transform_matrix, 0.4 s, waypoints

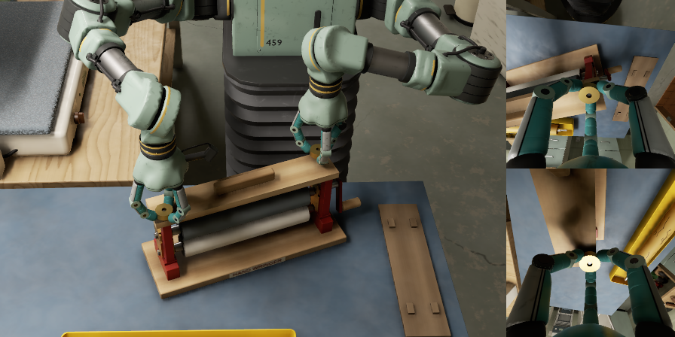R 584 -259 195, 0 0 -100, 98 -21 0, 25, tips 0 -20 145, 16 10 145, -19 11 145. L 422 33 194, 0 0 -100, -58 81 0, 27, tips 0 19 146, 20 -11 146, -19 -11 146. Base. Camera 1491 -125 1148, -73 2 -68, 2 100 1
right matrix: 0.206 0.979 -0.002 0.584 0.979 -0.206 -0.002 -0.259 -0.003 -0.002 -1.000 0.195; gripper: 0.025; thumb: 0.000 -0.020 0.145; index: 0.016 0.010 0.145; middle: -0.019 0.011 0.145
left matrix: -0.815 -0.580 -0.001 0.422 -0.580 0.815 -0.001 0.033 0.001 0.000 -1.000 0.194; gripper: 0.027; thumb: 0.000 0.019 0.146; index: 0.020 -0.011 0.146; middle: -0.019 -0.011 0.146
base: 0.000 0.000 0.000

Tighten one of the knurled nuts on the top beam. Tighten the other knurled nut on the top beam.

right matrix: 0.793 0.609 -0.006 0.583 0.609 -0.793 -0.003 -0.259 -0.007 -0.002 -1.000 0.196; gripper: 0.010; thumb: 0.000 -0.006 0.139; index: 0.000 0.000 0.136; middle: -0.001 -0.001 0.135
left matrix: -0.996 0.091 0.003 0.423 0.091 0.996 -0.007 0.033 -0.004 -0.007 -1.000 0.196; gripper: 0.010; thumb: 0.000 0.005 0.140; index: 0.001 0.000 0.136; middle: -0.002 -0.002 0.137
